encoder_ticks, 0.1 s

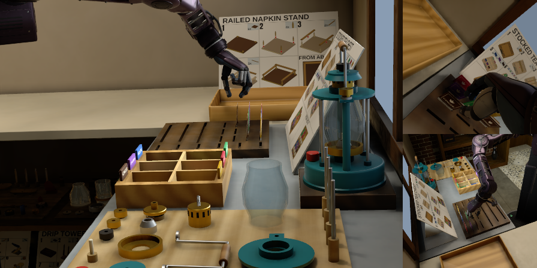R joints 85 33 -112 79 54 -70 96, 591 -213 931, -11 -4 -99, 79 -60 -7, 19, tips 13 23 105, 20 55 105, 5 55 105, -8 34 55, -18 32 50. Torso joints 753. Base. Camera -390 -1686 1263, 49 84 -24, 85 -52 -6
3012,2424,773,2943,2666,1250,3138,19,13,23,105,20,55,105,5,55,105,-8,34,55,-18,32,50,753,0,0,2048

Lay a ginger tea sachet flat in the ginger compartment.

2996,2395,778,2892,2667,1266,3126,19,13,24,105,20,55,105,5,55,105,-8,34,55,-18,32,50,753,0,0,2048
